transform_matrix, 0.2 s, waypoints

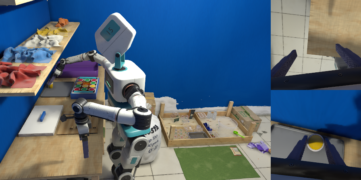R 535 -719 61, 59 -10 -80, -17 -99 0, 55. L 380 350 162, 0 0 -100, 0 -100 0, 128. Base. Camera 462 1201 956, -35 -81 -47, -93 37 5
right matrix: 0.790 -0.169 0.589 0.535 -0.138 -0.986 -0.098 -0.719 0.597 -0.004 -0.802 0.061; gripper: 0.055
left matrix: 1.000 0.001 0.001 0.380 0.001 -1.000 -0.001 0.350 0.001 0.001 -1.000 0.162; gripper: 0.128
base: 0.000 0.000 0.000

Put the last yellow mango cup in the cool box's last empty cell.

right matrix: 0.791 -0.160 0.590 0.534 -0.131 -0.987 -0.092 -0.719 0.597 -0.004 -0.802 0.082; gripper: 0.053
